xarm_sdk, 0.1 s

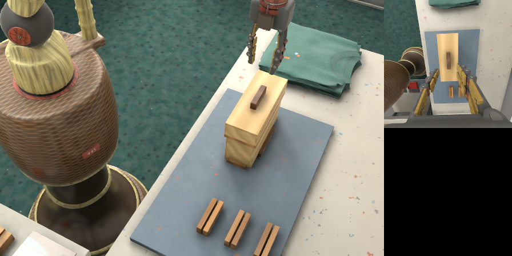R 475 406 335, 0 -1 -100, 94 34 0, 50. Camera 995 -317 1116, -47 43 -77, 67 74 0
arm.set_servo_cartesian([474.6, 406.1, 334.8, -179.8, 0.4, 110.2])
arm.set_gripper_position(324)

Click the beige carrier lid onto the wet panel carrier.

finish()
